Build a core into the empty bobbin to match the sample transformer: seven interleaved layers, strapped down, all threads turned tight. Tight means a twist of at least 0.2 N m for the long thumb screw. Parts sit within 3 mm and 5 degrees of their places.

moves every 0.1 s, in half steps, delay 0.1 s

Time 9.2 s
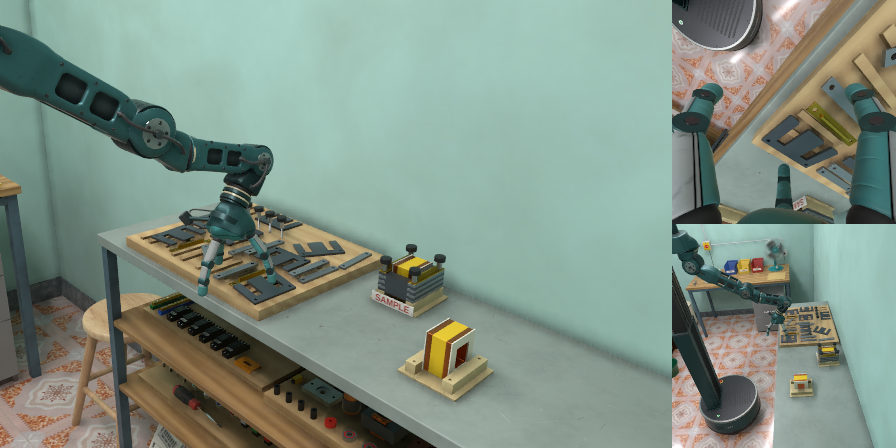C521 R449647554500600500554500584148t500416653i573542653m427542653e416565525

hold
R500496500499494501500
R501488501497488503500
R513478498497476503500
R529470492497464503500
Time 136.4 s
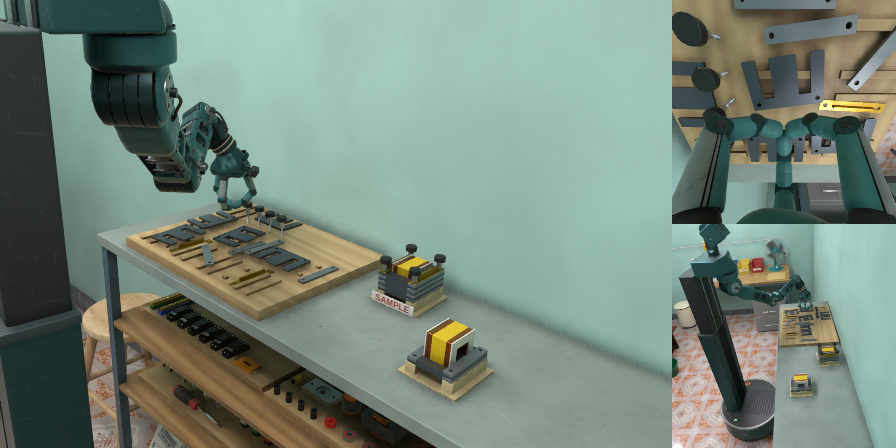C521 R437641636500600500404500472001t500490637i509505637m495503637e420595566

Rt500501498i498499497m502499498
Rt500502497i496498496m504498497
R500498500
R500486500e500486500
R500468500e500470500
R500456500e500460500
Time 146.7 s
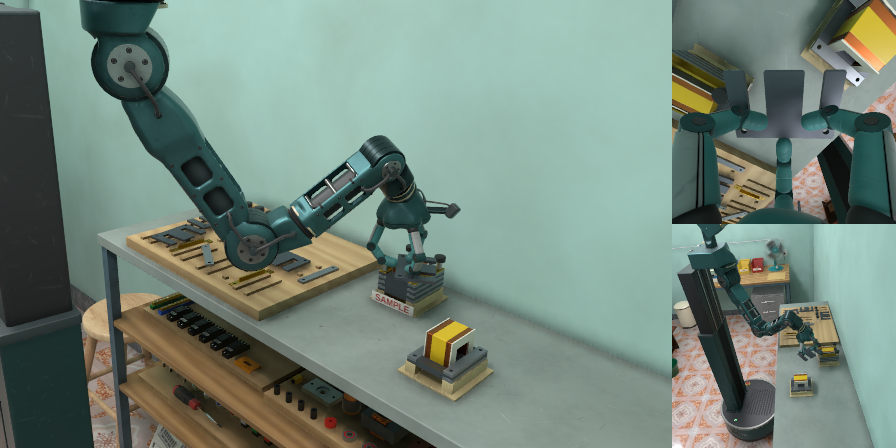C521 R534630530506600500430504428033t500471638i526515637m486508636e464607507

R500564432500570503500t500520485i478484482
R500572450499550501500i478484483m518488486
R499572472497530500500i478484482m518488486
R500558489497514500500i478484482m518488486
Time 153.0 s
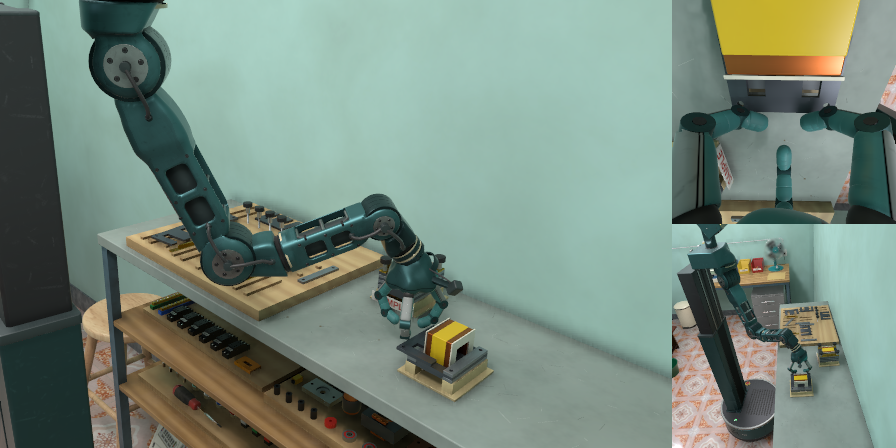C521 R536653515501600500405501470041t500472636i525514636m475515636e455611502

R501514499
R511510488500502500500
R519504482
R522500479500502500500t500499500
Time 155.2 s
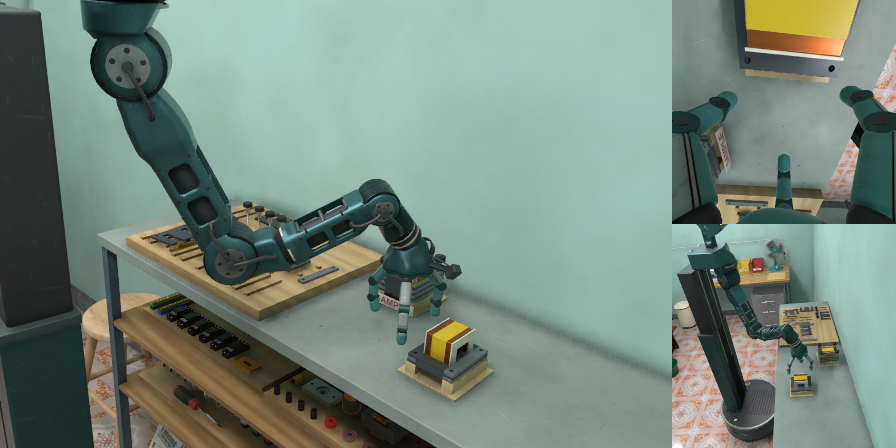C521 R533646519500600500408500460127t500431652i571541651m444532653e456611502

R420486589500450503500t500491501i497498502
R419496594501446501500t500495500
R420502595501444501500
R421504596501442501500
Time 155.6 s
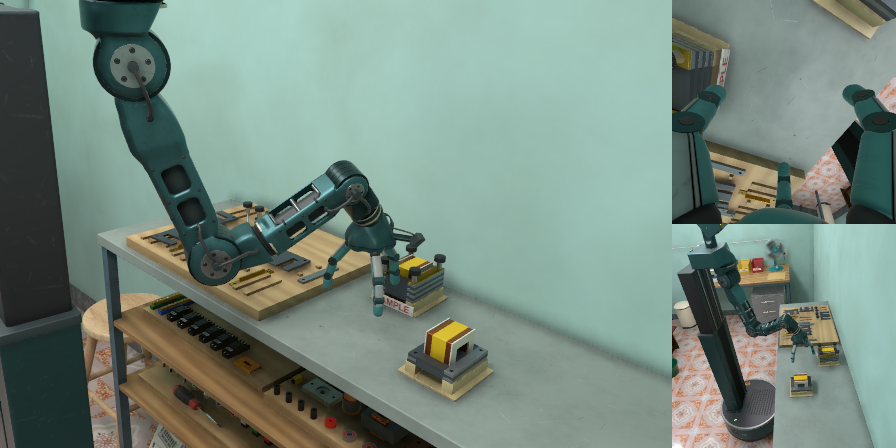C521 R516643538501600499429500430144t500419653i570541652m431540653e448614506

R421506599501440501500
R423504600501440501500
R424502602501438501500
R427500602501438501500
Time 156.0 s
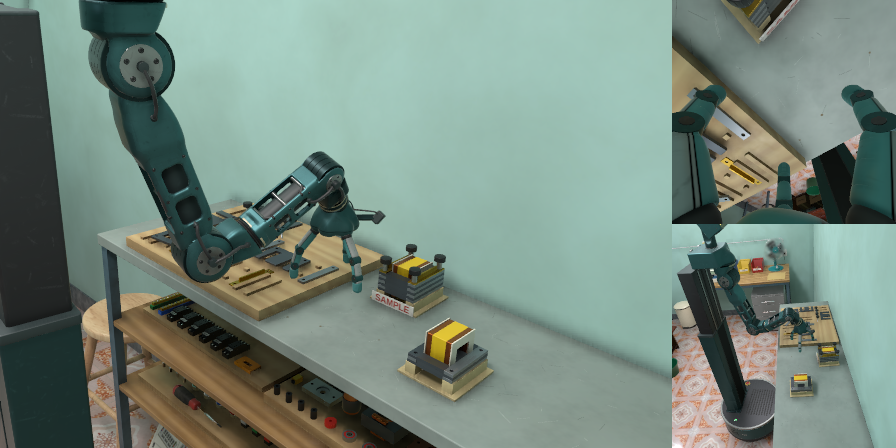C521 R499644559501600499466499406144t500419652i570540653m431540653e443615510

R427496602501440501500
R426496600500442503500
R426496600501442501500
R426496600501444501500
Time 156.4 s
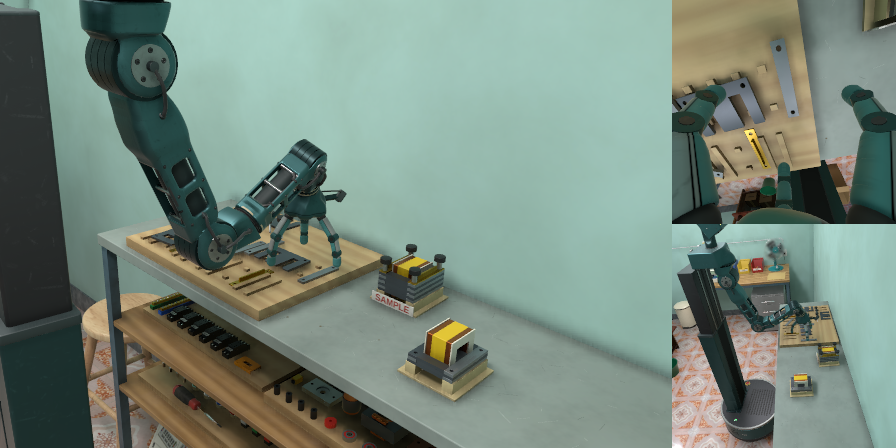C521 R483643580501600499510499400144t500419652i570540653m431540653e443613518

R426498600501446501500
R426498600501446501500
R426498600501448501500t500501500
R428496595501452501500
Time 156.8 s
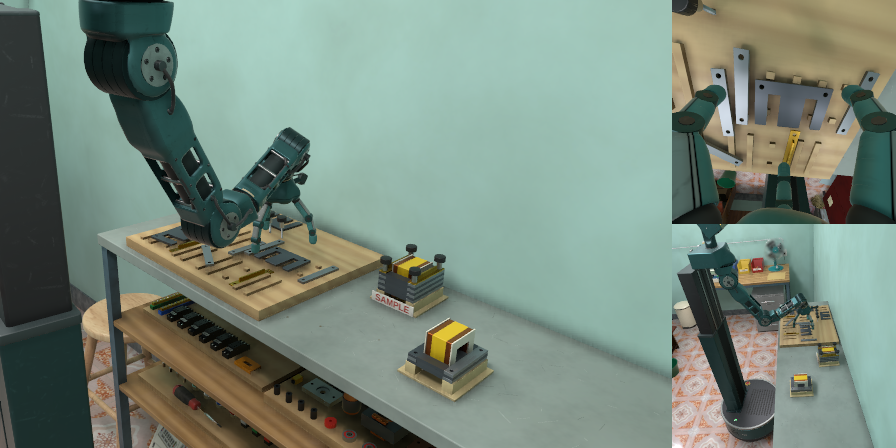C521 R467643601501600499548499412144t500419652i570540653m431540653e443608531

R435496584501458501500
R450496565501468501500
R468496544501480501500
R482496522501490501500
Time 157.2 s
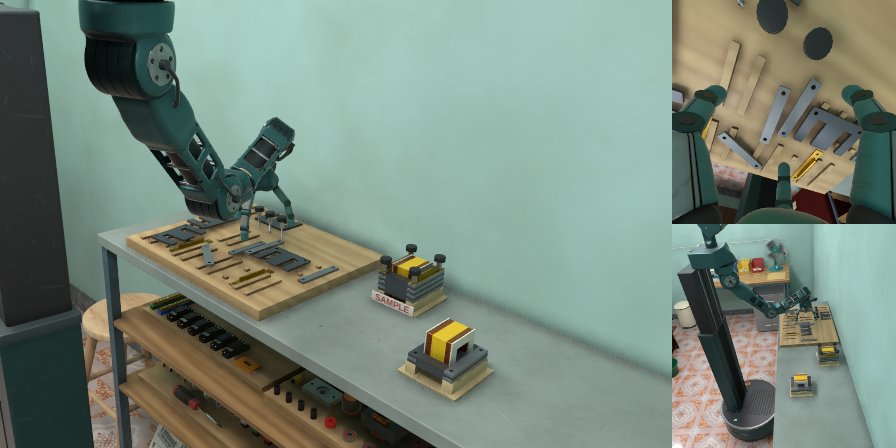C521 R455642618501600499571499429144t500420652i570540653m431540653e442601545

hold
hold
hold
hold
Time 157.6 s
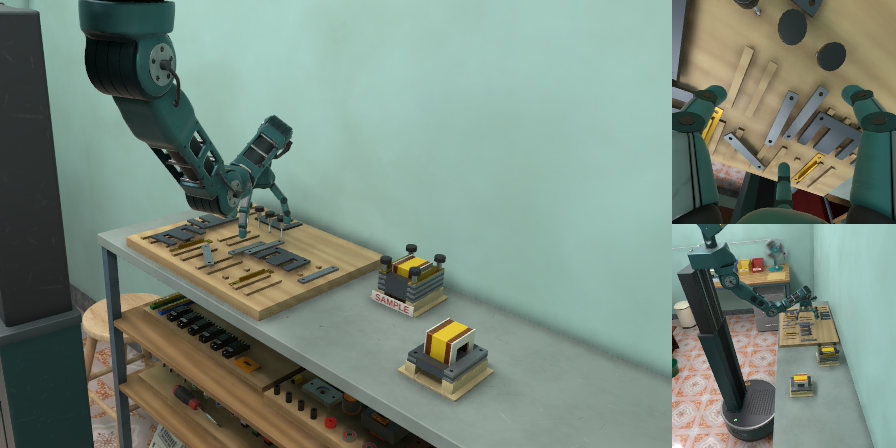C521 R454642619500600500572500431144t500420652i570540653m431540653e442599548

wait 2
Rt500488497
Rt500480491
Rt500476486
Rt500478485
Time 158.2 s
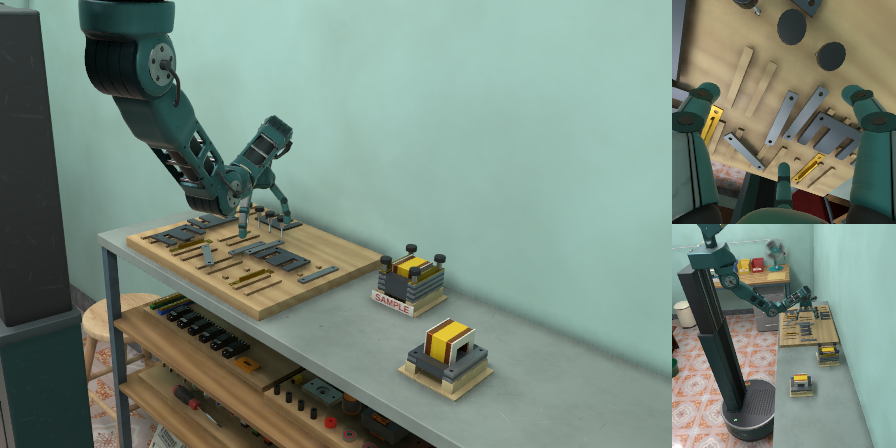C521 R454642619500600500572500431148t500409649i570540653m431540653e442599548

Rt500486490
Rt500489492
hold
Rt500497497
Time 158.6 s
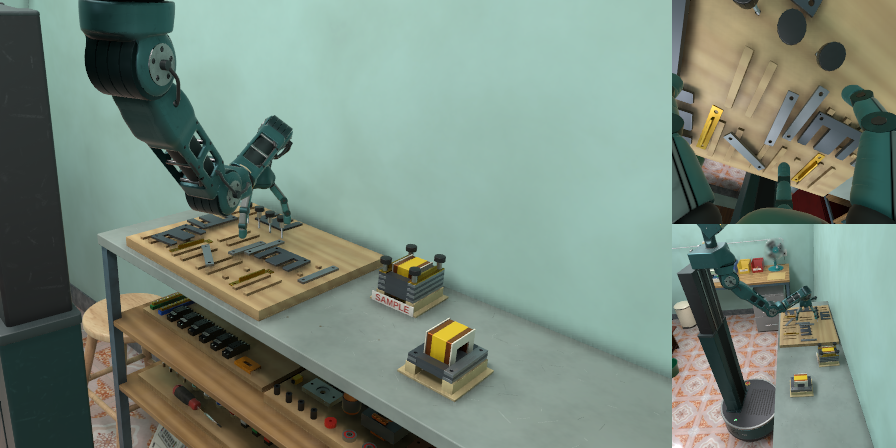C521 R454642619500600500572500431148t500387634i570540653m431540653e442599548

hold
hold
R500508500
R500516500
R500528500
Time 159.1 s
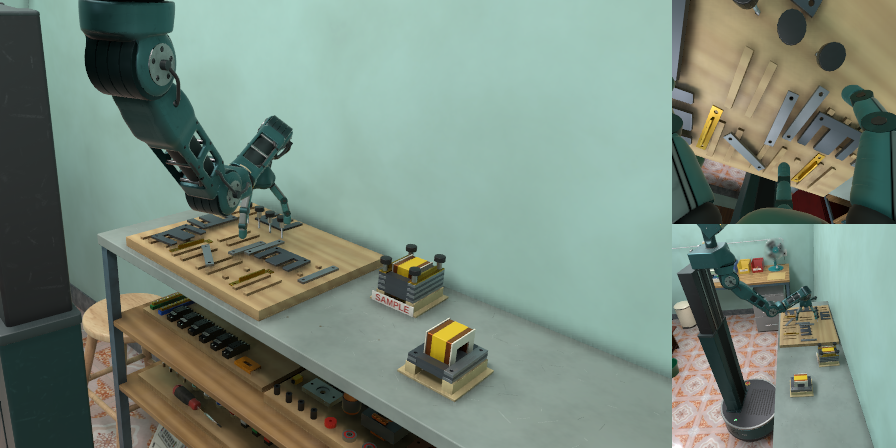C521 R454642619500600500572500431148t500384631i570540653m431540653e442599548

R501536501
R501540499
R501538499
R500532500
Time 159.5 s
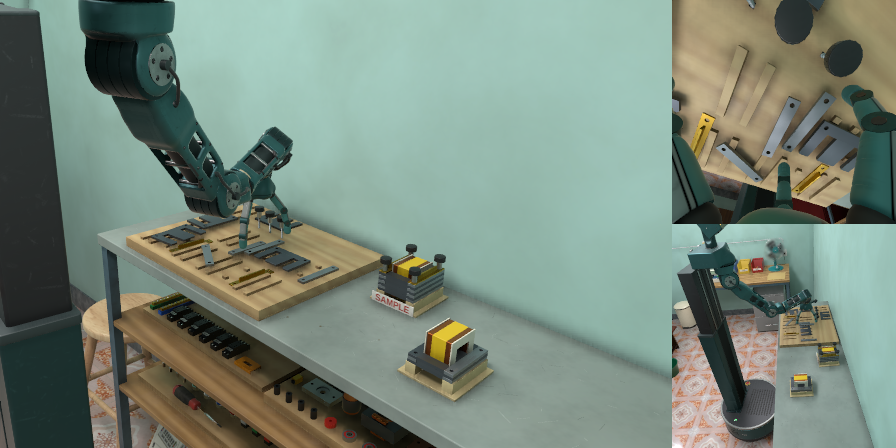C521 R454649619500600499572499431148t500384631i570540653m431540653e442600547

R500522500501500501500
R500512500
R500506500
hold
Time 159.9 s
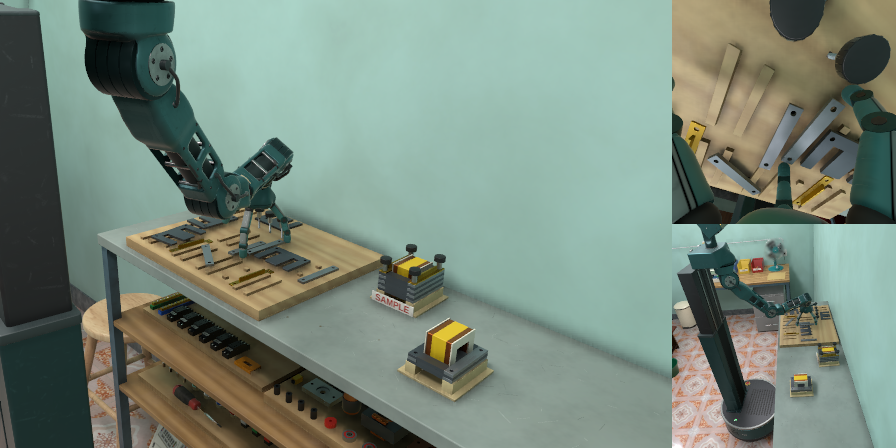C521 R454655619500600500572500431148t500384631i570540653m431540653e442600546

hold
R500500500
hold
Ri496498500m504498500
hold
Ri496497500m504498500
Ri495497500m505497500
hold
Ri496498500m504498500
Ri495497499m505497499
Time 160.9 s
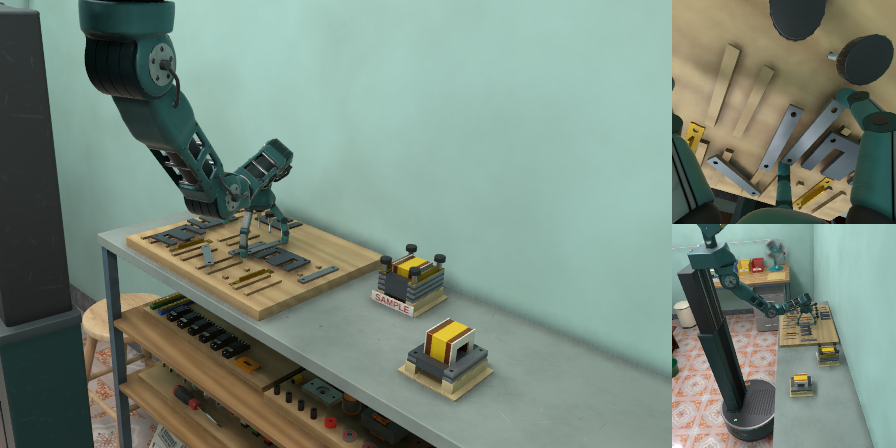C521 R454655619500600500572500431148t500384631i564537653m436537653e441600546

Ri494497500
Ri493496500m507496500
Ri491495501m509495501
Ri489494502m511494503
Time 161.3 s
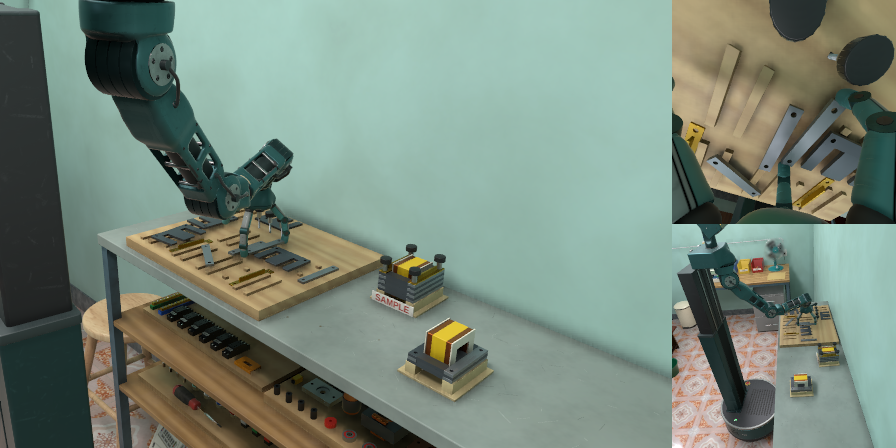C521 R454655619500600500572500431148t500384631i563537651m437537651e442600546

Ri488493503m512493504
hold
hold
R500494500
